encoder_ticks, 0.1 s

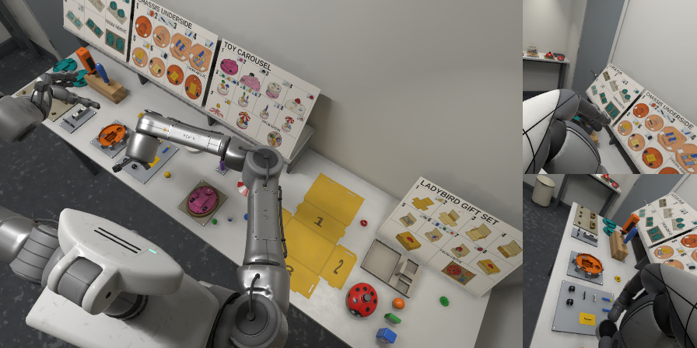R joints 85 3 -68 82 -126 69 -132, 465 307 1066, 0 0 -100, 64 77 0, 10, tips 17 32 122, 18 69 123, 7 48 70, -11 45 62. L joints 11 82 38 133 -116 96 -70, 484 407 1347, 69 -35 -63, -47 -88 -3, 104, tips 9 10 133, 25 -112 135, 6 -113 135, -11 -113 131. Torso joints 823. Base. Camera 54 -218 2015, 46 12 -88, 33 -94 4
3017,2077,1277,2984,609,2832,545,10,17,32,122,18,69,123,7,48,70,-11,45,62,2173,2977,2475,3558,731,3140,1252,104,9,10,133,25,-112,135,6,-113,135,-11,-113,131,823,0,0,2048

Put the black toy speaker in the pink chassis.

2995,2098,1259,3005,609,2826,544,0,16,37,120,18,65,123,7,48,69,-11,45,62,2176,2980,2472,3558,731,3139,1253,104,9,10,133,25,-112,135,6,-113,135,-11,-113,131,823,0,0,2048
